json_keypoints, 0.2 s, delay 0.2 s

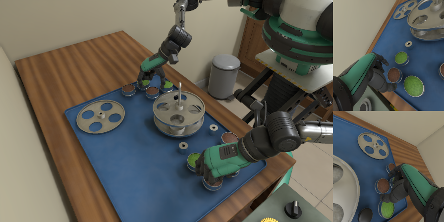R 555 -182 885, -1 0 -100, 87 -49 -1, 42, tips 15 7 125, 15 86 125, 6 44 74, -10 40 66, -22 39 59. L 566 244 885, -1 -1 -100, -86 51 1, 42, tips 15 -8 124, 15 -86 126, 7 -44 74, -10 -40 66, -21 -39 59. Camera 814 461 1410, -32 -64 -69, -89 45 -1
{"right": {"points": [556.3, -181.5, 1005.5, 527.6, -166.5, 885.8, 581.9, -197.4, 885.2], "thumb": [15.0, 7.4, 124.7], "index": [15.1, 85.9, 125.2], "middle": [6.1, 43.7, 74.5], "ring": [-10.0, 40.0, 65.9], "little": [-21.7, 38.6, 59.4]}, "left": {"points": [567.3, 244.3, 1005.3, 539.3, 259.4, 885.5, 593.0, 228.0, 885.2], "thumb": [15.2, -7.5, 124.3], "index": [15.2, -85.6, 125.6], "middle": [6.7, -43.8, 74.3], "ring": [-9.9, -40.2, 65.8], "little": [-21.2, -39.5, 59.3]}}

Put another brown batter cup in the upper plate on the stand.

{"right": {"points": [556.9, -182.4, 988.0, 529.3, -168.1, 868.3, 581.4, -197.8, 867.7], "thumb": [15.0, 9.4, 124.7], "index": [15.1, 82.9, 125.2], "middle": [6.1, 43.7, 74.6], "ring": [-10.0, 40.1, 65.8], "little": [-21.1, 38.9, 58.8]}, "left": {"points": [567.2, 244.2, 1005.5, 539.2, 259.3, 885.6, 592.9, 227.8, 885.3], "thumb": [15.3, -7.3, 124.3], "index": [15.2, -85.8, 125.6], "middle": [6.6, -43.8, 74.5], "ring": [-10.0, -40.1, 66.3], "little": [-20.9, -39.5, 59.5]}}
